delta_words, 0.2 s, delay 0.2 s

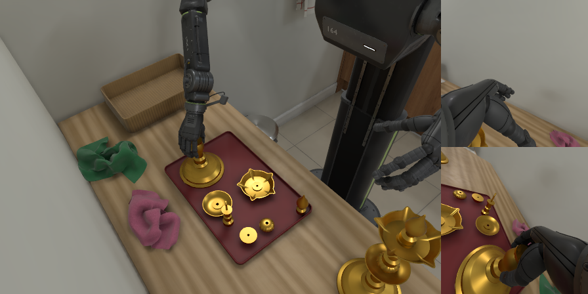R -125 737 656, 3 100 -1, -35 0 -94, 47, tips 12 9 104, 18 69 106, 3 68 105, -10 69 102, -24 70 92. L 217 397 328, -77 58 25, 27 -4 96, 81, tips 13 10 103, 18 -89 104, 3 -89 105, -11 -90 102, -24 -88 86. Base. Camera 1696, -6 75 66, 100 8 0

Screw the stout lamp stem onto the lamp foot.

R right 2 away 2 ccw 14 close 1t500501500i500500500m500501500r500500499l500500500 L up 1 away 1 tipaway 0 B500500500
